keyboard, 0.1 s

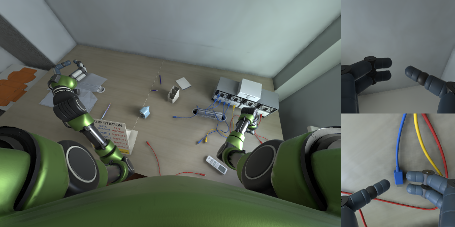R 566 881 308, 5 100 5, -74 0 67, 24, tips 0 -21 129, 12 21 131, -12 20 130. L -435 340 440, 9 -13 99, -99 -11 8, 20, tips 0 19 129, 12 -18 130, -12 -18 130. Base. Head 0 62. Camera 1654, -1 89 46, 100 1 0

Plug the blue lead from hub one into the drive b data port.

R> f5
